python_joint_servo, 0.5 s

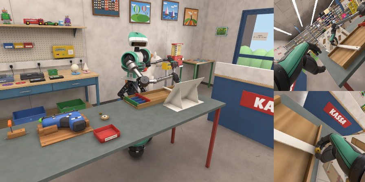R joints 47 20 -43 82 50 -68 -13, 558 -36 74, -1 -1 -100, 65 76 -1, 16, tips 13 31 124, 24 62 125, 6 62 125, -10 40 62, -21 39 56. L joints -21 57 38 106 125 -70 -63, 398 363 244, 32 -47 -82, -47 68 -57, 50, tips 15 -14 124, 24 -79 125, 6 -79 125, -10 -40 66, -21 -39 59. Torso joints 338. Base. Camera 821 -1883 697, -37 87 -33, 92 39 2
right.servo_j([0.814, 0.353, -0.759, 1.426, 0.881, -1.190, -0.230])
right.gripper.move(0.016)
right.move_thumb(0.013, 0.031, 0.124)
right.move_index(0.024, 0.062, 0.125)
right.move_middle(0.006, 0.062, 0.125)
right.move_ring(-0.010, 0.040, 0.062)
right.move_little(-0.021, 0.039, 0.056)
left.servo_j([-0.364, 0.994, 0.669, 1.848, 2.187, -1.220, -1.096])
left.gripper.move(0.050)
left.move_thumb(0.015, -0.014, 0.124)
left.move_index(0.024, -0.079, 0.125)
left.move_middle(0.006, -0.079, 0.125)
left.move_ring(-0.010, -0.040, 0.066)
left.move_little(-0.021, -0.039, 0.059)
torso.move(0.338)
base.move(0.000, 0.000, 0.000)

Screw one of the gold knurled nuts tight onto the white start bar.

right.servo_j([0.739, 0.310, -0.780, 1.566, 0.413, -1.290, 0.450])
right.gripper.move(0.002)
right.move_thumb(0.021, 0.058, 0.114)
right.move_index(0.021, 0.047, 0.120)
right.move_middle(0.005, 0.048, 0.118)
right.move_ring(-0.010, 0.041, 0.058)
right.move_little(-0.021, 0.040, 0.052)
left.servo_j([-0.364, 0.995, 0.668, 1.850, 2.186, -1.218, -1.094])
left.move_thumb(0.015, -0.015, 0.124)
left.move_index(0.024, -0.080, 0.125)
